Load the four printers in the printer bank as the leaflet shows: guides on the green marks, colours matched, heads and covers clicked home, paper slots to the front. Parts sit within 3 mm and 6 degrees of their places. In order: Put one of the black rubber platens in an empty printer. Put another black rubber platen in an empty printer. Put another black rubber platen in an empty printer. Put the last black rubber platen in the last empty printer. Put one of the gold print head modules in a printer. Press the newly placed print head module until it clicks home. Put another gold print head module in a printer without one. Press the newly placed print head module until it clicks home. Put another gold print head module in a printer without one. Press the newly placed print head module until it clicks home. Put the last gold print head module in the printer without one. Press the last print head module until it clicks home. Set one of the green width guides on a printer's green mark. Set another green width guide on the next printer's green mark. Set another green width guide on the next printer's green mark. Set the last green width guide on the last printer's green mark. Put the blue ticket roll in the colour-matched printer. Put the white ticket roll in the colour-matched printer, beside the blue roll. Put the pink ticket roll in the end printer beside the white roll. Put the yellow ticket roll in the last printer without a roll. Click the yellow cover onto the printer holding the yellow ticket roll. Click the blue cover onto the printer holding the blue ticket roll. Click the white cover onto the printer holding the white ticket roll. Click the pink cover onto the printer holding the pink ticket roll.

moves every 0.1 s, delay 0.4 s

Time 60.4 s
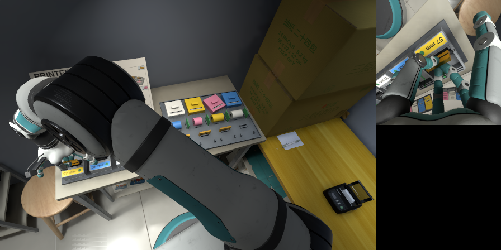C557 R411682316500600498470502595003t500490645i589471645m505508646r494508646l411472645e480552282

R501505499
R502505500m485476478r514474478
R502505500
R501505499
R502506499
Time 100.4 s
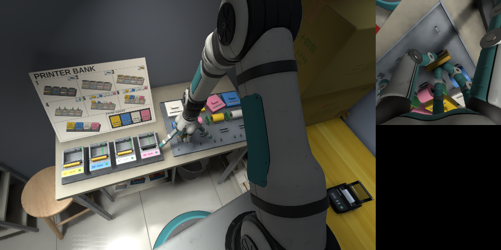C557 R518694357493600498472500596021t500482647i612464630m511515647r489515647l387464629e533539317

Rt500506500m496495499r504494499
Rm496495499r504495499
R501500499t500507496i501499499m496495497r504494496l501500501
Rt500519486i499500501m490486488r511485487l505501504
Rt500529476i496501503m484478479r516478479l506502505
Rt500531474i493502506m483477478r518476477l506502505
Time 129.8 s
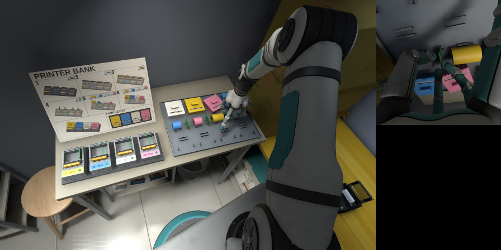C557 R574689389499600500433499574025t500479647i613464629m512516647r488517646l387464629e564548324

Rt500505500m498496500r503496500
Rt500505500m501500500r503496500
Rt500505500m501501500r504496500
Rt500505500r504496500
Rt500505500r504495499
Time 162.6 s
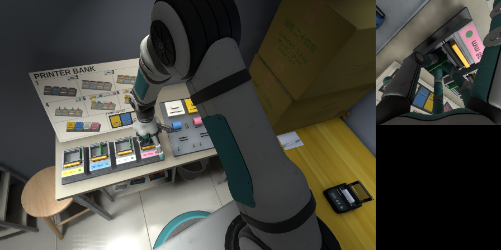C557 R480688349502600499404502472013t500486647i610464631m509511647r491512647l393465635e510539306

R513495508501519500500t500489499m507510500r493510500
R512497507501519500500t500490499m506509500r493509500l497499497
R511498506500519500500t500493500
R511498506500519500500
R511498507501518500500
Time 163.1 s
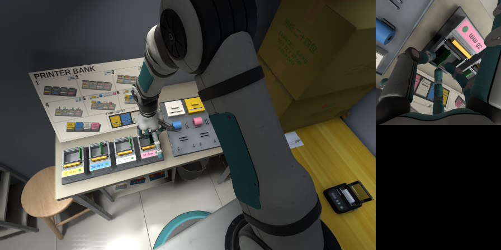C557 R483683352502600499400502494030t500476647i613464629m514518646r487518646l389464631e513535305

R511498507501518500500
R511499506500519500500
R510499506500519501500
R510499506501518501500
R511499506501518500500
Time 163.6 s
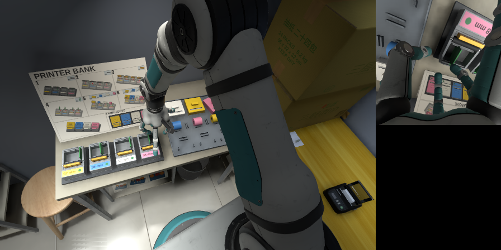C557 R488682355502600499404502526051t500466647i613464629m519527646r480527646l389464631e517535306

R511499505500519500500
R510499506500519500500
R510499506500518500500
R510500505500518500500
R510500505500519500500
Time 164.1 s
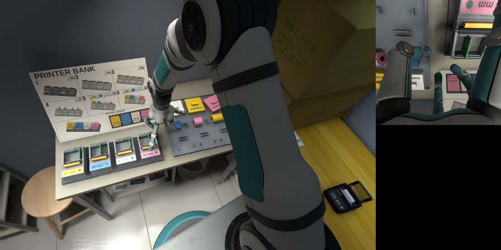C557 R494682359501600500421501561052t500466647i613464629m520527646r480527646l388464630e520535308

R510499506500519500500
R510499506501518500500
R511500506501518500500
R511500506500519500500
R511500507500519501500
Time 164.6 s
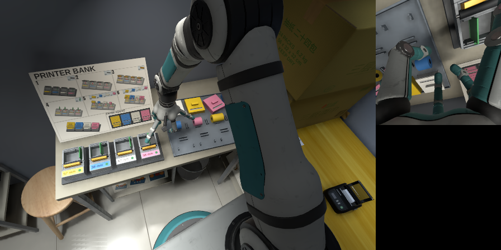C557 R498682363501600499447501585052t500466647i613464629m520527646r480527646l388464630e523535310

R511501507500518501500
R511501506500518500500
R512502506500519500500
R512504507500519500500
R511506506501517500500
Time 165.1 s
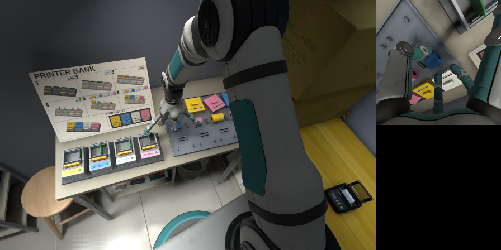C557 R504682367500600499480501598052t500466647i613464629m520527646r480527646l388464630e526536312

R508507505501516500500
R505506502500512500500
R503503501
hold
R501499499
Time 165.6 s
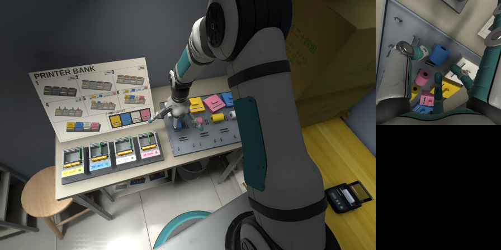C557 R509684371500600500514500599052t500466647i613464629m520527646r480527646l388464630e529538315

hold
R500503499
R500509500501500500500
R501515500
R501518500
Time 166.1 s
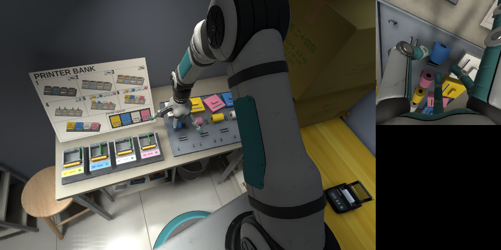C557 R510686372500600500524500597052t500466647i613464629m520527646r480527646l388464630e529540316

R501517499
R501512499
R501506499t500504500m498497500r502498500l499500499
R501502499t500505500m497496500r503496500
Rt500505500
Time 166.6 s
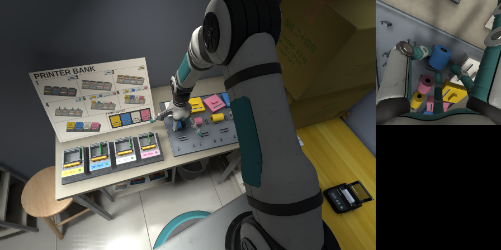C557 R510691372500600500524500597052t500466647i613464629m520527646r480527646l388464630e528544319

Rt500505500m497496500r503496500l498499498
Rt500505500m497496500r503496500
Rt500501500m500499500r503496500
Rt500500499m501500499r503496500
Rr503496500
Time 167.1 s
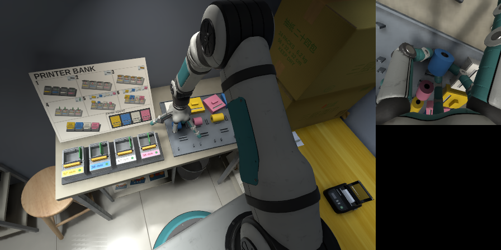C557 R510696372500600500524500597045t500470647i613464629m518525647r482525646l389464631e528547320

R500500500r503496500
Rr503496500
Rt500503499m499499500r501499499
Rt500506498i497501503m497497499r502498498l501500501
R501499499i494502505l504501504
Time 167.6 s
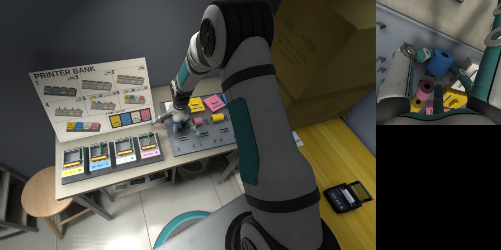C557 R510696372500600500524500597038t500472647i613464629m517524647r486519647l388464630e528547320

Rr502497498l506502505
Rt500506498i494502505m497496498l507502506
Rt500506497i494502505m497494497r503496497l506502505
Ri494502505r503497498l506502505
R501495500t500507497i494502504m496494497
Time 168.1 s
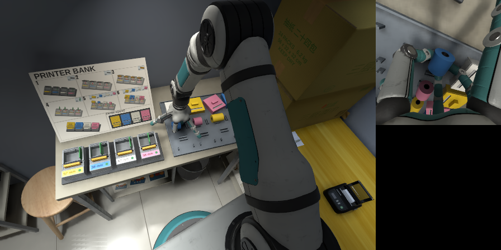C557 R510696372500600500524500597035t500473646i610464632m517523646r488517646l390464631e528547320

R501489500t500506498i494502504
R498481498i494502504
R492474495i494502504m496493497r503498499
R482471490500499500500
R469472486
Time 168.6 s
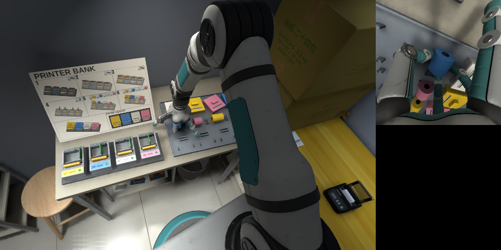C557 R510696372500600500524500597034t500474646i602467638m517523646r488515645l398467638e528546320

R460477482
R455483480
R454489478
R454493478
R453495479
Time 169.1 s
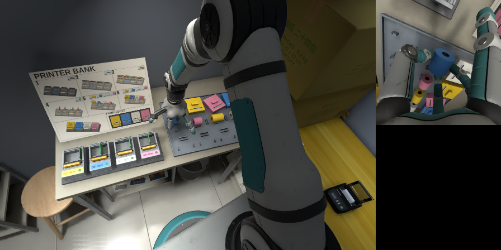C557 R505684369500600501524499597033t500474646i594470644m517523646r488515645l400467640e525537313

R453496479500499501500i500500499m495493497r503499499
R453497479
R453498479i499500500
R453499478i496501502r503499499
R454499478
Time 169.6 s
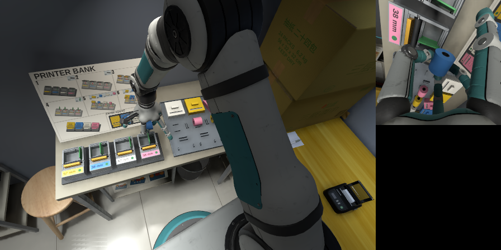C557 R478677356500600501524499597033t500474646i593470644m518523646r488515645l400467640e513534304

R454499479500499500500
R454500479
R458501481
R465504484
R475506488
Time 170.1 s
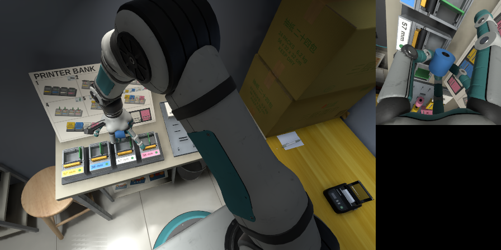C557 R452677344500600501523499597033t500474646i590471645m518523646r489516646l400467640e500537296

R485508492
R494506496
R499502499m495492496r503500499
R501499500500500501500
hold
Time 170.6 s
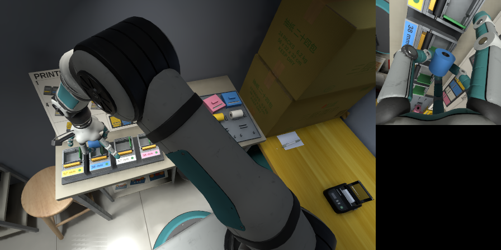C557 R432679334501600501522499598033t500474646i589471645m518523646r489516646l400467640e490544291

hold
R502503499500501501500
R503507499499503501500
R503507499
R502505499
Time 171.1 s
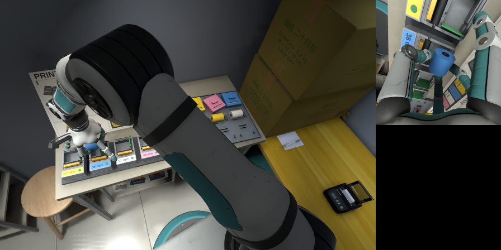C557 R429681333500600501522499598034t500474646i589471645m518523646r489516646l400467640e489546291

R502502499
R502501500
R502501500m494492496r503500500
R502502500t500504498m495494497r502500500
Rt500501499m498498499r501500500
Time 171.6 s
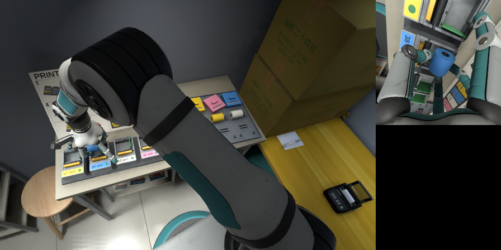C557 R429684333499600500525500597034t500474646i589471645m518523646r489516646l400467640e488548292

Rt500499500m501500500r500500499
R501499499m501500500
Rt500499500m501501500r499501500
Rt500499500r499502500
Rt500497500m501502500r498503500
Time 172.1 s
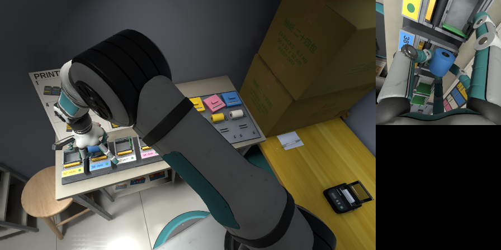C557 R430685333499600500525500597034t500474646i589471645m517523646r489516646l400467640e488549292

Rt500496500i510497495m502503500r495507500l495498496
Ri513496492m501503500r494508501l494498495
Ri516495489m500501500l494498495
Ri514495489m499500500r497504501l492498494
Rm499499500l493498494
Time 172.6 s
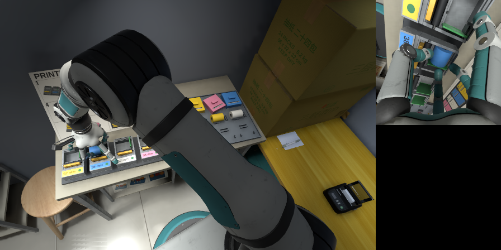C557 R430685333499600500525500597038t500472646i589471645m519525646r488517646l400467640e488549292

Ri506498495
Rt500499500i504499497l498499497
Ri503499498l497499497
R502498500
R503493500l497499498
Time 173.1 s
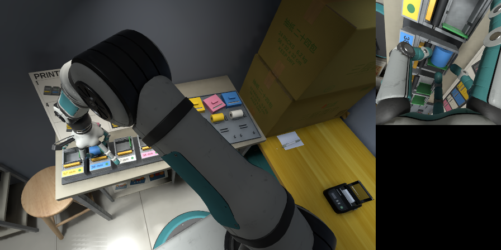C557 R430685333499600500525500597048t500468646i608465633m520527646r481526646l390464632e488549292

R506487501500499500500t500499500m501501500r499501500l497499497
R518487506500497500500l498500498
R532492511500496500500r499501500l499500499
R543496515500495500500
R550498517500493500500
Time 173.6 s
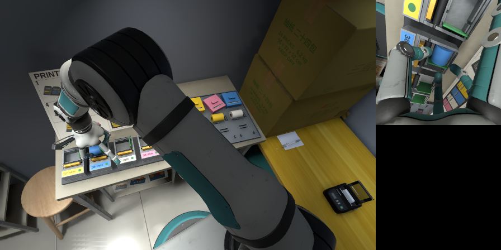C557 R430684333499600500524500597049t500467646i613463629m519526646r481526647l389464630e488548292

R553498518501492500500
R553499518501492500500
R553499518500492500500
R553499518500491499500
R553499518500491499500
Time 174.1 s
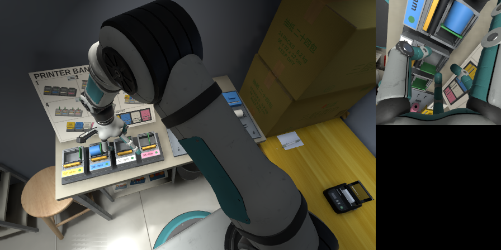C557 R447681340499600500516500599051t500467646i613463629m520527646r480527647l387464629e497540296

R553499519500491499500
R553499519500490500500
R553499518500490500500
R553499518501490499500
R553499518501490499500
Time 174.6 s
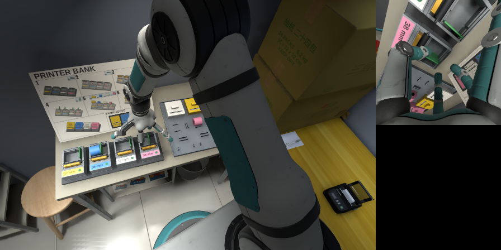C557 R475681351499600500500500600051t500467646i613463629m520527646r480527647l387464629e511535303

R553499518500490499500
R553499518500490499500
R552500518501490500500
R552499518501491500500
R553499518500491499500
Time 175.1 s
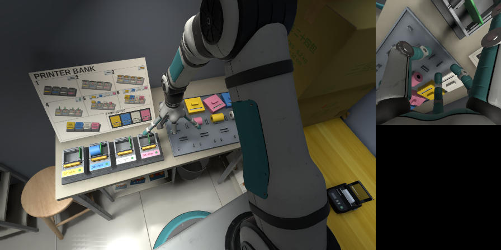C557 R506681363499600500479500598051t500467646i613463629m520527646r480527647l387464629e525533310

R553499518500491499500
R552500518500491499500
R552499518500491499500
R552499518501491499500
R552500517501491499500
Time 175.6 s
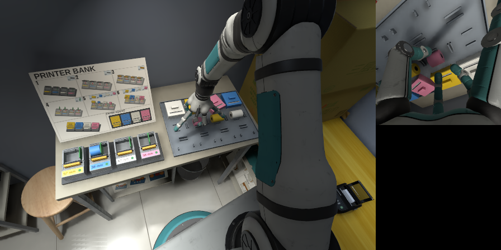C557 R534681374499600500461500592051t500467646i613463629m520527646r480527647l387464629e541535315

R552500517500492499500
R550501517500493500500
R544504515501494500500
R535507511501495499500
R523509507500497499500
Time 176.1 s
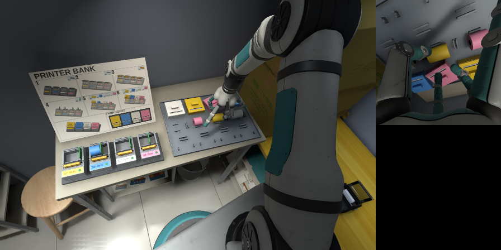C557 R561681385500600500446500584051t500467646i613463629m520527646r480527647l387464629e556540319

R512509504500498499500
R504506501
hold
hold
hold
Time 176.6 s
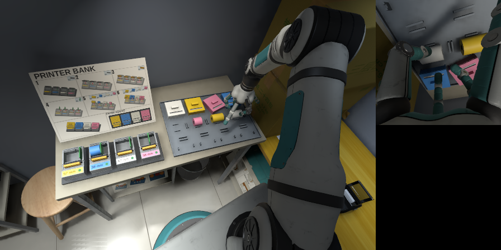C557 R580684393499600500439500579051t500467646i613463629m520527646r480527647l387464629e567548323

hold
hold
R499499498
hold
R499499498
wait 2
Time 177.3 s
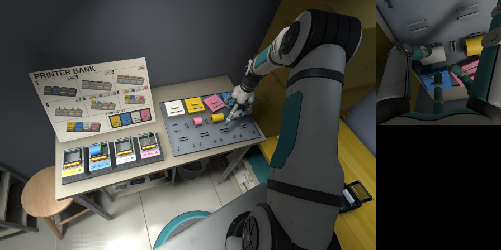C557 R581686393500600500438500579051t500467646i613463629m520527646r480527647l387464629e567550324

R499505498
R499513498500499501500
R499518499
R500517499
R500513499
R500508499t500501500m499499500r501499500
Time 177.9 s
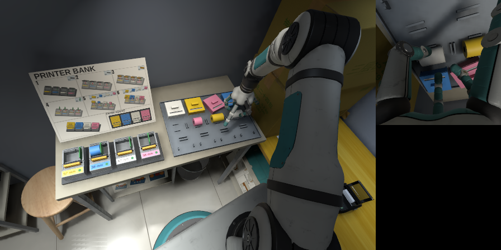C557 R580688393500600500438500579051t500467646i613463629m520527646r480527647l387464629e567550324

R500504499t500504500m497497500r503496500
hold
Rt500504500m497496500r503496500
Rt500504500m497496500r503496500
Rt500504500m497496500r503496500
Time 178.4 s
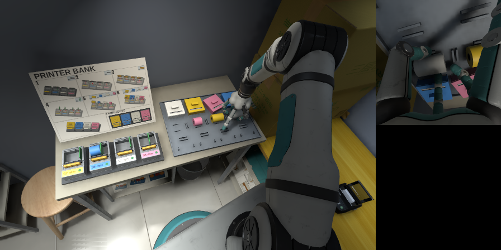C557 R580695393499600500438499578050t500467646i613463629m520527646r481527647l387464629e568556327

Rt500499500m497496500r500499500
Rm497496500r500500499
Rm497496500
Rm497496500
Rt500503499m499498499r502497499l501500501
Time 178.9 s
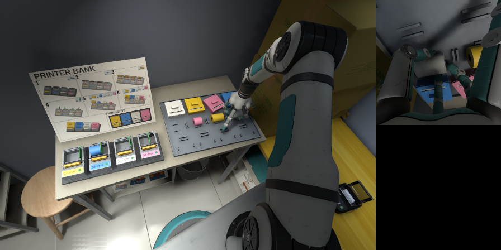C557 R580696393499600500438499578039t500472647i613463629m516522646r484522647l387464629e568556327

Rt500505498i497501503m498498497r503495498l506502505
Ri494502505m499498498
Rt500505498i493502506m498498498r503496498l506502505
Rt500506498i494502505m498497499r504495498l506502505
Ri494502505r504494498l506502505
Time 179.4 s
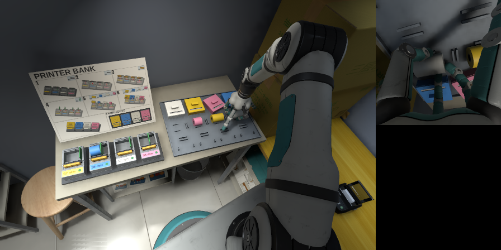C557 R580696393499600500438499578036t500471646i613463629m513517647r484522646l388464630e568556327

Rt500506498i494502505m497497498r504494497l506502504
R500498499t500506498i494502504r505493497l506502504
R500492499t500507498i497501502m496497498l507502504
R498485498t500507497l507502504
R493475496i497501502l507502504
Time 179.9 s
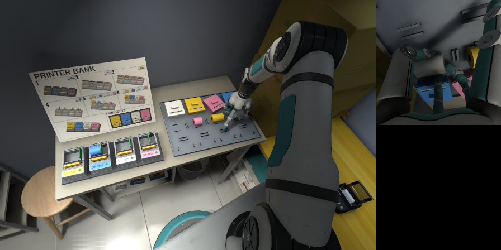C557 R580696393499600500438499578034t500473646i604466637m513517646r485522646l397467638e568556327

R485469493t500507497r506492496l506502503
R472470489t500507497
R460475485l503501501
R453481482t500508496r506491495
R451486481t500509496m496496497r507490495
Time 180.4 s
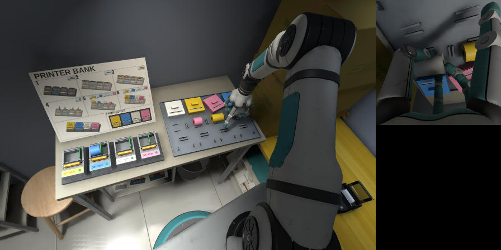C557 R578688392499600500438499578033t500473646i598468641m512517645r485522647l407470643e567552325

R450491481
R450493481
R449496480
R449498480
R449498480
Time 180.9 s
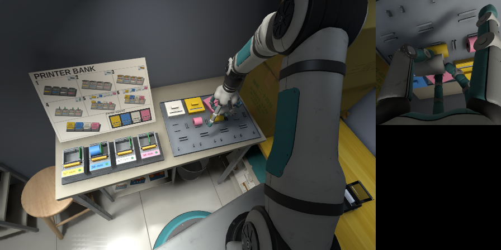C557 R556678383500600501438499578033t500473646i596469642m512517645r485522646l411471645e556538318

R450499481m496497499
R450499481
R450499480500499501500
R450499481
R450499481
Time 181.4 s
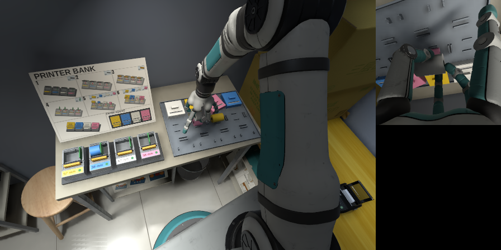C557 R528677372500600500438500578033t500473646i596469642m512516645r485522646l411471645e541532313

R450499480
R450499480
R450499481
R451499481
R451499481
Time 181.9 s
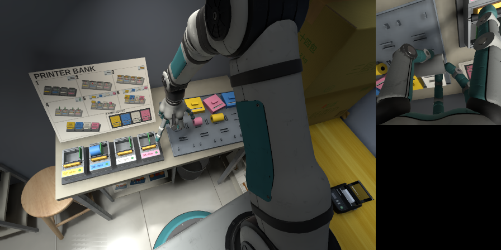C557 R501677361500600501437499578033t500473646i596469642m512517646r485522647l411471645e527530307

R451499481m495497498r507489494
R451499481
R452500482
R458502484
R467505487
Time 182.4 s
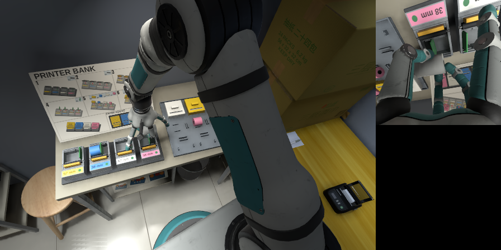C557 R477677351500600501437499578033t500473646i596469642m512517646r485522647l411471645e512532301

R479507492
R489508495
R496505497
hold
hold
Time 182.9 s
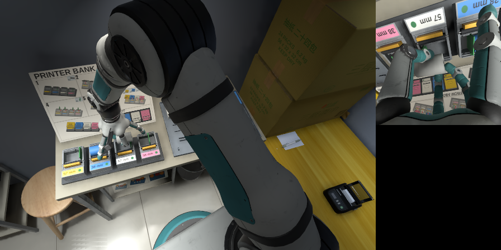C557 R453678341500600501437499578033t500473646i596469642m512517646r485522646l411471645e500537296

hold
hold
R502499500
R503499501
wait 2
Rt500508497m495498498r508489494
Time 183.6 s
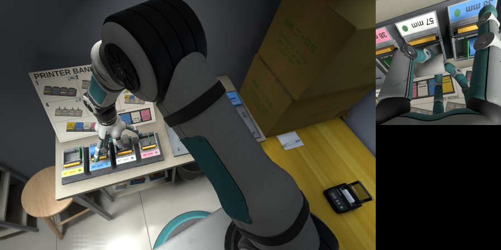C557 R449681339499600500437499578033t500473646i596469642m512517646r485522646l411471645e498539295

hold
hold
R501501500500499499500
R500505499501498497500
R499508499
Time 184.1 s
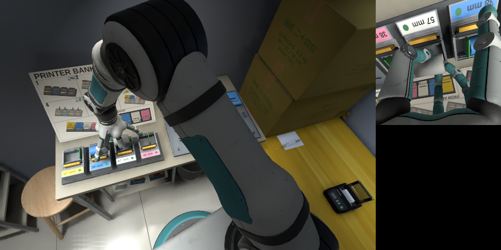C557 R450681340499600500437499578033t500473646i596469642m512517646r485522646l411471645e498539296

R500509499
R502508500
R503507500
R502504500
R501503500t500507497m497499499r507491495
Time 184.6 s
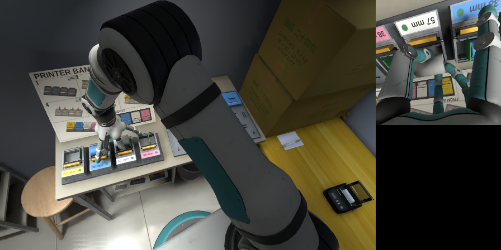C557 R449683340502600501436500576033t500473646i596469642m511517646r485522646l411471645e496541296

Rt500503499m499499499r503497498
Rt500499500m500501500r500501500
hold
Rt500499500m500501500r499500500
Rt500499500i501500499m501501500r499500500l498499499
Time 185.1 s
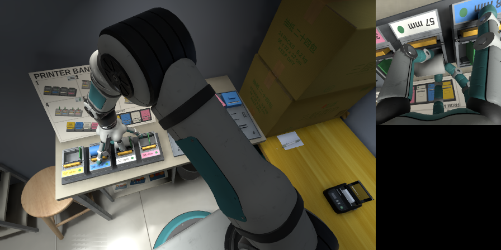C557 R449687340502600501436500577033t500473646i596469642m512517646r485522646l411471645e495544297

Rt500496500i504499497m504505500r497503500l494498497
Rt500495500i510497493m506508500l486496492
Rt500497500i511496492m506507500r498503500l484495490
Ri510497492l485495490
Ri507498494r499501500l489496492
